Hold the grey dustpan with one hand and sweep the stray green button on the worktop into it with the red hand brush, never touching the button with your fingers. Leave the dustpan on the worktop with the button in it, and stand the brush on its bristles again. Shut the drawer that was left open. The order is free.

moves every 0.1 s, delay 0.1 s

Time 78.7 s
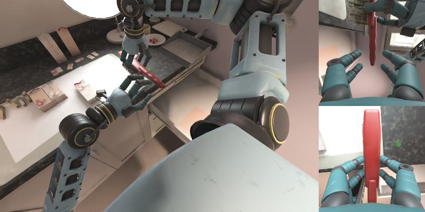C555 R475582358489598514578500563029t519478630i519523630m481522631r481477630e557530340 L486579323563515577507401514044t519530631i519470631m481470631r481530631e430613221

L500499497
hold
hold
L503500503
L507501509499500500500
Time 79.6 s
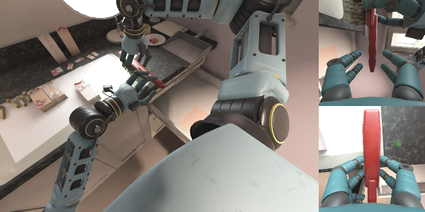C555 R475582358489598514578500563029t519478630i519523630m481522631r481477630e556530340 L490580330563517576508402515044t519530631i519470631m481470631r481530631e432611226

hold
L502500502
hold
hold
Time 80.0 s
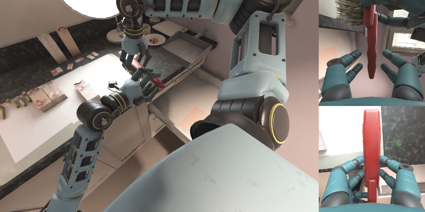C555 R474582358489598514578500563029t519478630i519523630m481522631r481477630e556530340 L492580333563518576509402516044t519530631i519470631m481470631r481530631e434610230

hold
Lt500495500i500504500m500504500r500496500
hold
Li500504500m500504500r500496500
Lt500496500i500504500m500504500r500496500
Lt500496500i500504500m500504500r500496500
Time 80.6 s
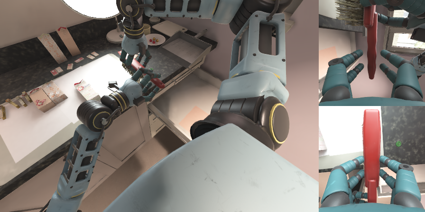C555 R474582358489598514578500563029t519478630i519523630m481522631r481477630e556530340 L492580333563518576509402516036t519526631i519473631m481473631r481527631e434609230

Lt500496500i500504500m500504500r500496500
Lt500496500i500504500m500504500r500496500
Lt500496500i500504500m500504500r500496500
Lt500496500i500504500m500504500r500496500
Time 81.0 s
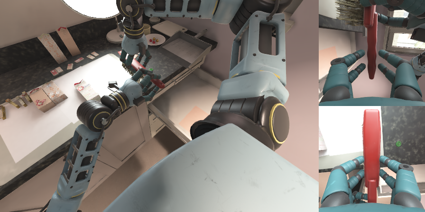C555 R474582358489598514578500563029t519478630i519523630m481522631r481477630e556530340 L492580333563518576509402516027t519521631i519478631m481478631r481522631e434609230

Lt500496500i500504500m500504500r500496500
Lt500496500i500504500m500504500r500496500
Lt500498500i500499500m500504500r500496500
Lt500495499i500508498m500508498r500493498
Lt500485493i500525489m500524489r500477489
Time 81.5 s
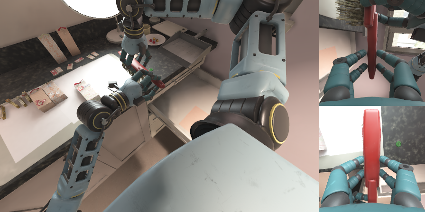C555 R475582358489598514578500563029t519478630i519523630m481522631r481477630e556530340 L492580333563518576509402516020t519517631i519480631m481482631r481518631e434609230

Lt500475486i500538477m500537477r500464478
Lt500474485i500540474m500539474r500462475
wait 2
R500499498t500513496i500477491m500477491r500523491
Rt500499500i500499500m500499500r500499500
Rt500498500i500502500m500502500r500498500
Rt500497500i500504500m500504500r500496500
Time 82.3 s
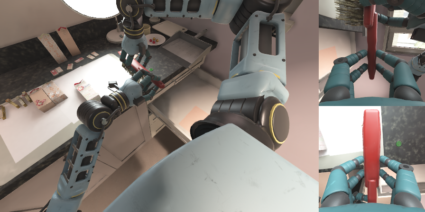C555 R474582358489598514578500563031t519476630i519523631m481523631r481476631e556530340 L492580333563518576509402516015t519514630i519483631m481484630r481516630e434609230

Rt500490500i500511500m500511500r500490500
Rt500488501i500512500m500512500r500489500
Rt500492501i500508500m500509500r500492500
hold
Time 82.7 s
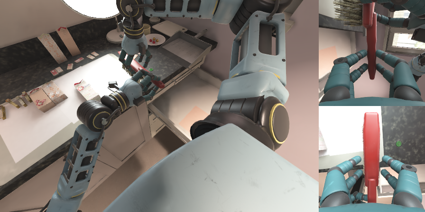C555 R474582358489598514578500563049t519467630i519532631m481532631r481468631e556530340 L492580333563518575509402517015t519514630i519483631m481484630r481516630e434609230

hold
hold
R501495498
R501487497
R505476496
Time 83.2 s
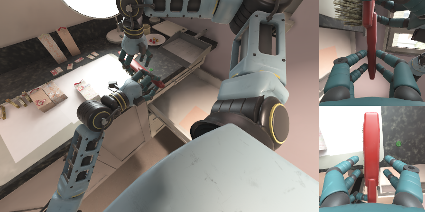C555 R475582358489598514578500563055t519464631i519536631m481536631r481464631e556530340 L492580333563518575509402517015t519514630i519483631m481484630r481516630e434609230

R511465497500502502500
R521468503500507506500
R532485510500512510500
R539502517500516513500
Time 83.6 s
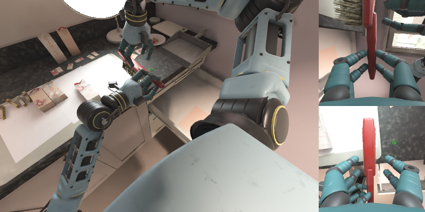C555 R478572358486598514579503561056t519464631i519536631m481536631r481464631e561529338 L493580333563518575509402517015t519514630i519483631m481484630r481516630e435609230

R542511520499517514500
R542513521499518514500 L500500499500501501500t500476487
R542514520500518514500 L499503499500502502500
R541513520500518514500 L499506499499504504500
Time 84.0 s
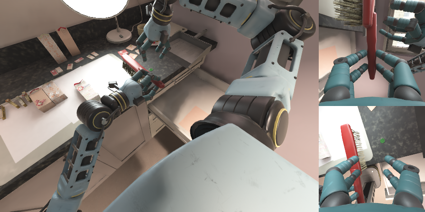C556 R492574365472595517588518544056t519464631i519536631m481536631r481464631e577543333 L492580333563519575509402517015t519514630i519483631m481484630r481516630e434609230

R542513520500518514500e528548472 L499509500499505505500
R542514521500518514500 L500510501499507506500
R543514521500518514500 L499511502498507506500
R542514521501518514500 L499511501498507507500
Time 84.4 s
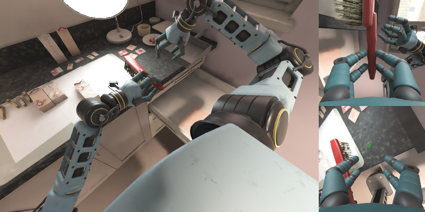C555 R507579373460588524591535523056t519464631i519536631m481536631r481464631e588562323 L492584334567523571515403518015t519514630i519483631m481484630r481516630e431607232

R542514521500518514500 L499511501498507507500
R542513521500518514500 L499510500499507506500
R542513521500518514500e506527471 L499507500499506504500
R541514520500518514500 L499505500499504503500
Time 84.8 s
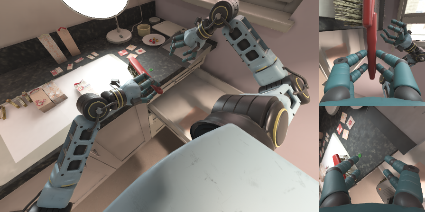C555 R522584382451580534586551503056t519464631i519536631m481536631r481464631e592576311 L492588334571531564524405520015t519514630i519483631m481484630r481516630e429604235

R542514520500518514500
R542513520500518514500
R541513521500518514500
R541513521501518514500
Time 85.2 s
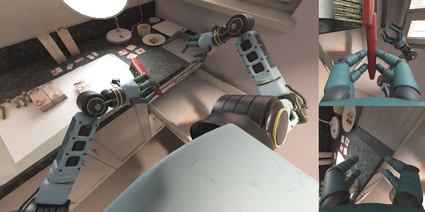C555 R537589390446571545574566485056t519464631i519536631m481536631r481464631e593584302 L492590335572534560526406521015t519514630i519483631m481484630r481516630e428603236

R541514520501519514500 Li500540473
R541514520500519514500
R540513520500518514500
R539512520500517514500
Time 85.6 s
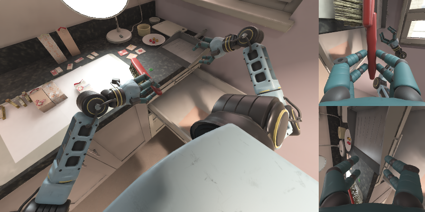C555 R552594398445561558555578470056t519464631i519536631m481536631r481464631e591591297 L492590335572534561526406521015t519514630i519483631m481484630r481516630e428603236

R536511518500516513500
R530509515500514511500
R522506510501511508500
R513503506501507504500
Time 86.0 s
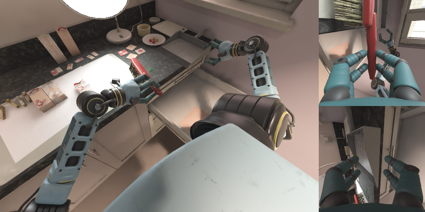C555 R565598406448552567535585461056t519464631i519536631m481536631r481464631e589594296 L492590335572534561526406521015t519514630i519483631m481484630r481516630e428603236

hold
hold
R500499499500500500500 Lt499477488
hold
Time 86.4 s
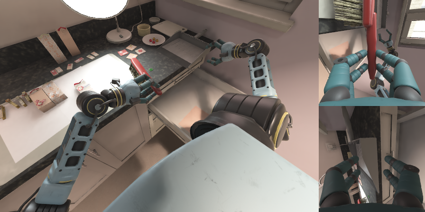C555 R568599408450550571529587459056t519464631i519536631m481536631r481464631e588595296 L492590335572534561526406521015t519514630i519483631m481484630r481516630e428603236

hold
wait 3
R500497499
hold
hold
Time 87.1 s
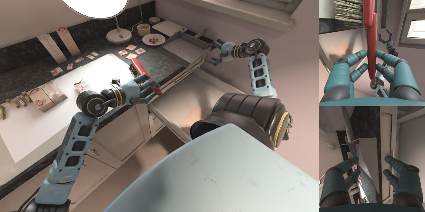C555 R568599408450550571529586459056t519464631i519536631m481536631r481464631e588595296 L492590335572534561526406521015t518514630i519483631m481484630r481516630e428603236

hold
R496503504
R491508511
R486515519
R484520523
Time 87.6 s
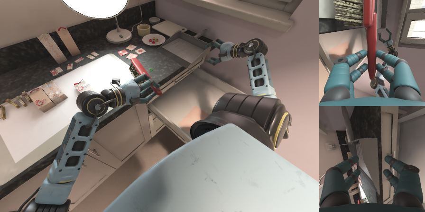C555 R567600410450550571529586459056t519464631i519536631m481536631r481464631e587595298 L492590335572534561526406521015t518514630i519483631m481484630r481516630e428603236

R486521520
R490518513
R495511505
hold
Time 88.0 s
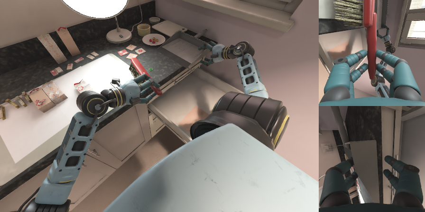C556 R562608417450550570529586459056t519464631i519536631m481536631r481464631e585595303 L492590335572534561526406521015t518514630i519483631m481484630r481516630e428603236

hold
hold
Rt500505500i500495500m500495500r500505500
hold
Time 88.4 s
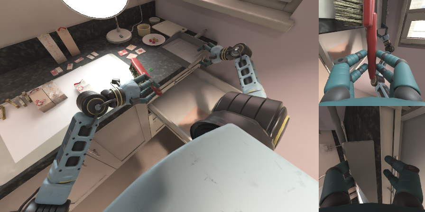C555 R561609418450550571529587459055t519464631i519536631m481536631r481464631e585595303 L492590335572534561526406521015t518514630i519483631m481484630r481516630e428603236

Rt500505500i500495500m500495500r500505500
Rt500505500i500495500m500495500r500505500
Rt500505500i500495500m500495500r500505500
Rt500501500i500495500m500495500r500505500
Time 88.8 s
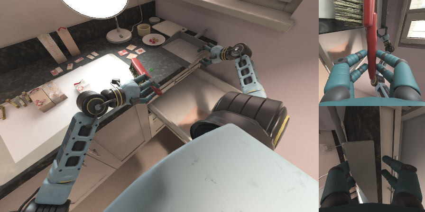C555 R561609418450550571529586459043t519471631i519530631m481530631r481470631e585595303 L492590335572534561526406521015t518514630i519483631m481484630r481516630e428603236

R500499499t500499500i500495500m500495500r500505500
Rt500498500i500495500m500495500r500505500
Ri500495500m500495500r500505500
Ri500495500m500495500r500504500
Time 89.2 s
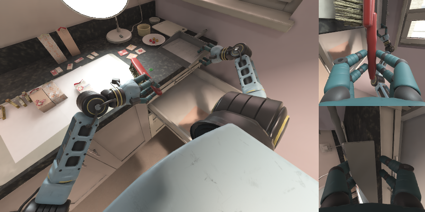C555 R561609418450550571529586459038t519470631i519524631m481525631r481476631e585595303 L492590335572534561526406521015t518514630i519483631m481484630r481516630e428603236

Ri500495500m500495500r500504500
Ri500495500m500495500r500504500
Ri500495500m500495500r500504500
Ri500495500m500495500r500504500
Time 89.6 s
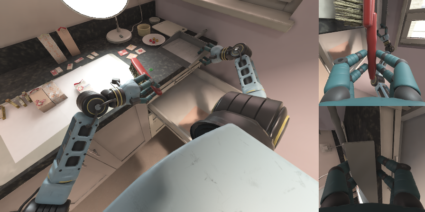C555 R561609418450550571529586459032t519470631i519518631m481519631r481480631e585595303 L492590335572534561526406521015t518514630i519483631m481484630r481516630e428603236

Ri500495500m500495500r500504500
Ri500495500m500495500r500504500
Ri500495500m500495500r500504500
Ri500495500m500495500r500504500 Lt500478489i500540472m500538474
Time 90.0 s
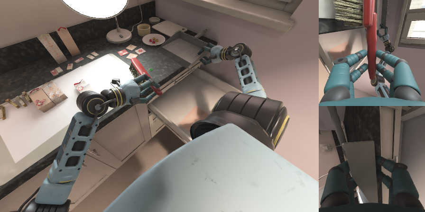C555 R561609418450550571529586459027t519470631i519513631m481513631r481485631e585595303 L492590335572534561526406521015t518514630i519483631m481484630r481516630e428603236

Ri500495500m500495500r500504500
Ri500495500m500495500r500504500
Ri500495500m500495500r500499500
Rt500504499i500496498m500496498r500505498
Rt500513497i500483491m500484491r500518492
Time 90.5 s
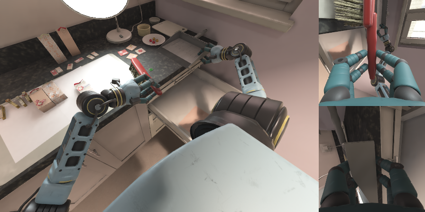C555 R561609418450550571529586459021t519470631i519508631m481508631r481487631e585595303 L492590335572534561526406521015t518514630i519483630m481485630r481516630e428603236

Rt500524492i500470479m500471479r500532480
R499498497t500526489i500463470m500464470r500539471
R495498492t500519492i500463469m500464469r500539471
R490498485501502500500t500508497i500463467m500463468r500537473
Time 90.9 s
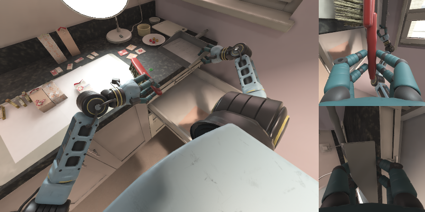C556 R561609418450551570529586459001t519487626i519505630m481505630r481490630e585595303 L492590335572534561526406521015t518514630i519483630m481485630r481516630e428603236

R482499476501504500500t500503501m500463467
R476499468502505500500t500502501i500463467
R473499464502505499500
R472499462502505499500t500505499
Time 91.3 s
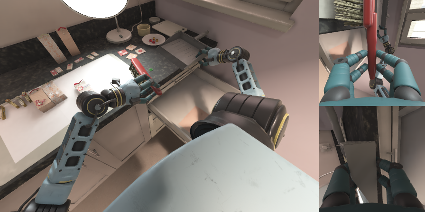C556 R556609411453551572527586457000t519489626i519504630m481504630r481489630e585598296 L492590335572534560526406521015t518514630i519483630m481485630r481516630e428603236

R471500462501505500500
R471500462501505500500
R471500463502505500500
R473499465502505499500
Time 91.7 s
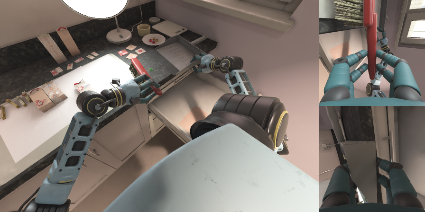C555 R546610398459551576524586455000t519488626i519504630m481504629r481489630e584602284 L492590335572534560526406521015t518514630i519483630m481485630r481516630e428603236

R478499471502504499500
R483499478
R490499487501501499500
hold
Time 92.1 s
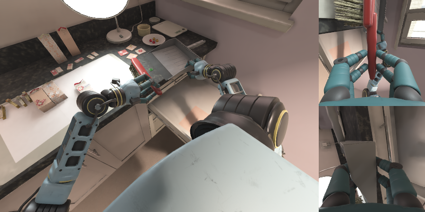C555 R538610387464551578522586454000t519488626i519504629m481504629r481489630e580606275 L492590335572534561526406521015t518514630i519483630m481485630r481516630e428603236

hold
hold
hold
L499501498504500497500
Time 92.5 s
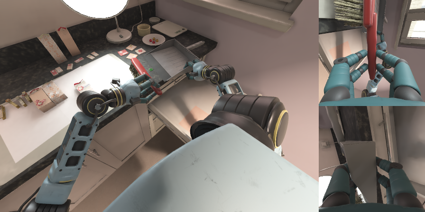C555 R537610386464551578522586454000t519488626i519504629m481504629r481489630e580606274 L492590335572534561526406521015t518514630i519483630m481485630r481516630e428603236

R500499499501500499500t500505499r500538472 L499503499506501494500
R499498498500500498500 L498505500507501491500
L497506500508501490500
R499498498500500498500 L498506500508501489500
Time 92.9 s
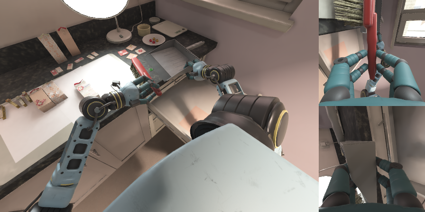C555 R537610386464552577522585453000t519488627i519504629m481504629r481489629e580606275 L492591335575524561519403515015t518514630i519483630m481485630r481516630e429605234

L498505499507501490500
L499503499505501494500
Rt500505499r500539471 L499501499
hold
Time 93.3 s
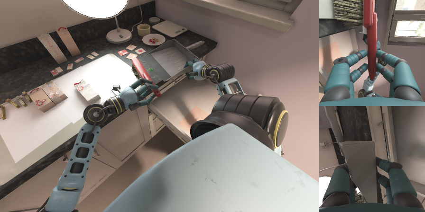C555 R537610386465553577522585452000t519488627i519503629m481504629r481488629e580606275 L491593336578512562509401509015t518514630i519483630m481485630r481516630e432609230

hold
hold
hold
L500498498
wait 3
L500498498e492496501
Rt500504499i500464467m500464467 Le473486504
